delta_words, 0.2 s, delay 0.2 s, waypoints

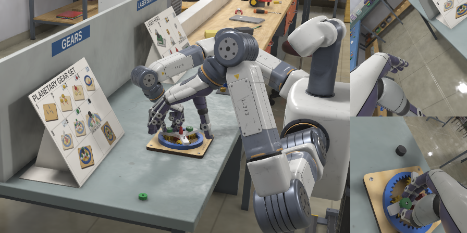R 18 776 1849, 0 100 1, 91 0 41, 17, tips 14 30 124, 23 62 125, 6 62 125, -10 42 57, -22 42 51. L 39 489 1157, 0 100 0, 96 0 -27, 96, tips 15 12 123, 21 -106 124, 4 -106 125, -13 -107 122, -28 -104 102. Camera 828, 2 37 93, 100 -5 0

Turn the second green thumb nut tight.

R right 1 up 4 ccw 13 open 5t500497500i500504500m500503500r500500500l501499500 L right 1 up 1 away 1
